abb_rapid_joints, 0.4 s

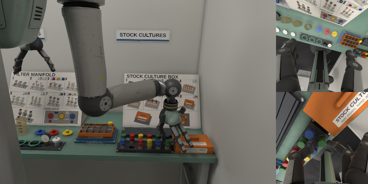R joints -2 -1 51 93 51 -92 45, 241 -549 58, 0 1 -100, -84 -54 -1, 23, tips 0 -21 145, 23 103 129, 0 20 146, -23 99 132. L joints 100 12 -106 98 -75 7 -94, 485 13 334, 0 0 -100, 0 -100 0, 126, tips 0 76 145, 23 -74 147, 0 -74 147, -23 -74 147. Torso joints 931. Base. Camera -487 -269 529, 93 -18 -32, -19 -98 1
T_ROB_R: MoveAbsJ [-1.7,-1.0,51.4,92.7,51.2,-91.6,45.0], vmax, fine, tool0;
T_ROB_R: g_MoveTo 23.2;
T_ROB_R: Set_thumb [0.0,-21.1,144.8];
T_ROB_R: Set_index [23.0,102.7,129.2];
T_ROB_R: Set_middle [0.0,19.8,146.0];
T_ROB_R: Set_ring [-23.0,99.0,132.4];
T_ROB_L: MoveAbsJ [99.5,12.3,-106.0,98.5,-74.9,7.2,-94.2], vmax, fine, tool0;
T_ROB_L: g_MoveTo 126.1;
T_ROB_L: Set_thumb [0.0,75.8,144.9];
T_ROB_L: Set_index [23.0,-74.1,146.5];
T_ROB_L: Set_middle [0.0,-74.1,146.5];
T_ROB_L: Set_ring [-23.0,-74.1,146.5];
Set_torso [930.6];
Set_base [0.0,0.0,0.0];

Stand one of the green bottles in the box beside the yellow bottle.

T_ROB_R: MoveAbsJ [-4.4,0.8,48.2,95.6,52.6,-95.5,47.2], vmax, fine, tool0;
T_ROB_R: g_MoveTo 4.9;
T_ROB_R: Set_thumb [0.0,-15.9,144.1];
T_ROB_R: Set_index [23.0,101.7,130.2];
T_ROB_R: Set_middle [0.0,12.6,144.5];
T_ROB_R: Set_ring [-23.0,101.2,129.5];
T_ROB_L: MoveAbsJ [99.5,12.3,-106.0,98.6,-74.9,7.1,-94.1], vmax, fine, tool0;
